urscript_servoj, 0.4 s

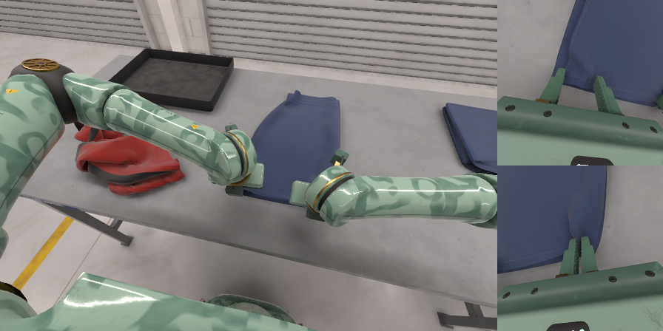R joints 81 31 -95 130 79 -116 140, 422 -91 820, 43 -1 -90, -3 -100 0, 6. L joints 96 29 -105 127 87 -100 137, 425 83 831, 33 -1 -94, 5 -100 3, 47. Torso joints 246. Base. Head 12 54. Camera 177 15 1270, 57 12 -81, 20 -98 0
servoj([1.4150, 0.5413, -1.6636, 2.2734, 1.3853, -2.0223, 2.4351]) # right
rq_move(240) # right
servoj([1.6788, 0.5006, -1.8272, 2.2167, 1.5101, -1.7384, 2.3925]) # left
rq_move(145) # left
set_torso([0.246])
set_base([0.000, 0.000, 0.0000])
set_head([0.2016, 0.9495])

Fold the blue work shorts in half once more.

servoj([1.4089, 0.5415, -1.6673, 2.2665, 1.3837, -2.0172, 2.4299]) # right
rq_move(245) # right
servoj([1.6553, 0.5437, -1.8215, 2.2445, 1.4574, -1.7076, 2.3698]) # left
rq_move(127) # left
set_base([0.000, 0.000, -0.0003])
